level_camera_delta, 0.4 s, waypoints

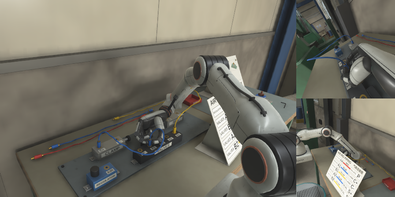R 38 566 750, 4 49 -87, -100 -1 -5, 0, tips 24 52 154, 26 81 156, 9 64 89, -14 61 80, -31 59 72. Base. Camera 627, 2 42 91, 100 -5 0

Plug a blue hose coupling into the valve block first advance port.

R499503500500500500500t502509496i502491496m500500500r500500500l501500500 B500500500
